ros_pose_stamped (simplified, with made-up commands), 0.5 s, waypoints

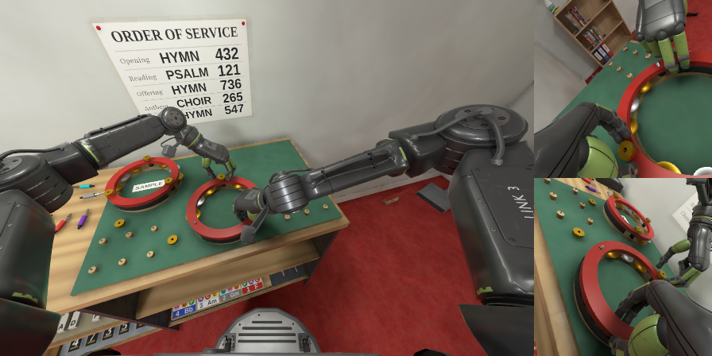R 376 53 57, 4 0 -100, 59 80 2, 21, tips 15 29 123, 23 66 125, 6 64 125, -10 43 56, -22 42 51. L 540 164 74, -2 1 -100, -5 100 2, 32, tips 14 -23 124, 24 -69 125, 7 -71 125, -10 -42 58, -22 -40 53. Base. Head 0 46. Camera 104 2 514, 70 0 -72, 0 -100 0
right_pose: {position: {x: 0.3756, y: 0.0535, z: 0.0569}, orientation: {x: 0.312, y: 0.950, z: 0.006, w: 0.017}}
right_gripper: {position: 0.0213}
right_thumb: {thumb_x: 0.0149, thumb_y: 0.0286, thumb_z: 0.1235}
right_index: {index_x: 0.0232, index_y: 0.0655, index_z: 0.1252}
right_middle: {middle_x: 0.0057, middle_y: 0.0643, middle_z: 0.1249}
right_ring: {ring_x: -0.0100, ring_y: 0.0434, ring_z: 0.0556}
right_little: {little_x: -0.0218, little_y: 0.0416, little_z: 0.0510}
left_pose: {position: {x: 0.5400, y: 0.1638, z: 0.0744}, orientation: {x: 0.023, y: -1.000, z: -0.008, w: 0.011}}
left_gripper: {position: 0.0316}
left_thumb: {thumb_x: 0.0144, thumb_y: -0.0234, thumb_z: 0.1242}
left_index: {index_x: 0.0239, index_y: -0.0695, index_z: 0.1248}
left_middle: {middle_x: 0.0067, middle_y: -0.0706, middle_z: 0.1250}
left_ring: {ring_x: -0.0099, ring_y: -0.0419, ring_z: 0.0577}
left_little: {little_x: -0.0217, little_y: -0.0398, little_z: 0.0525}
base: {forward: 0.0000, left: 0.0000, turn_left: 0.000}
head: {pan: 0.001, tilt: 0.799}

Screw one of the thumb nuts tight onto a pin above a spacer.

right_pose: {position: {x: 0.3757, y: 0.0534, z: 0.0567}, orientation: {x: 0.310, y: 0.951, z: 0.006, w: 0.024}}
right_gripper: {position: 0.0072}
right_thumb: {thumb_x: 0.0143, thumb_y: 0.0465, thumb_z: 0.1176}
right_index: {index_x: 0.0223, index_y: 0.0564, index_z: 0.1220}
right_middle: {middle_x: 0.0055, middle_y: 0.0560, middle_z: 0.1209}
right_ring: {ring_x: -0.0101, ring_y: 0.0437, ring_z: 0.0554}
right_little: {little_x: -0.0213, little_y: 0.0412, little_z: 0.0513}
left_pose: {position: {x: 0.5405, y: 0.1627, z: 0.0744}, orientation: {x: 0.397, y: -0.918, z: -0.005, w: 0.010}}
left_gripper: {position: 0.0330}
left_thumb: {thumb_x: 0.0145, thumb_y: -0.0226, thumb_z: 0.1243}
left_index: {index_x: 0.0239, index_y: -0.0700, index_z: 0.1248}
left_middle: {middle_x: 0.0067, middle_y: -0.0711, middle_z: 0.1250}
left_ring: {ring_x: -0.0098, ring_y: -0.0390, ring_z: 0.0639}
left_little: {little_x: -0.0210, little_y: -0.0391, little_z: 0.0595}
base: {forward: 0.0000, left: 0.0001, turn_left: 0.000}
